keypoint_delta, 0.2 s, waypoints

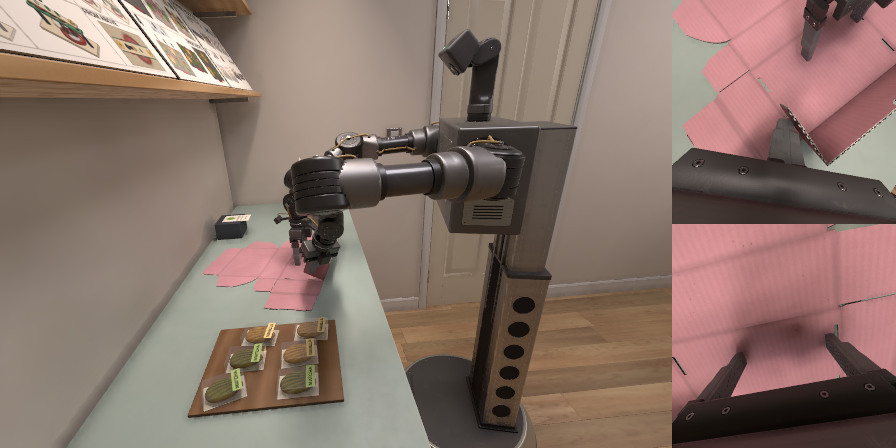R -156 537 1046, -1 100 0, 13 0 99, 110. L -101 497 865, -35 88 33, 84 13 53, 0. Base. Camera 552, -2 37 93, 100 5 0

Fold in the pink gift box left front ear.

R501511500502499495501500504 L497500532520502506519506507 B500500500
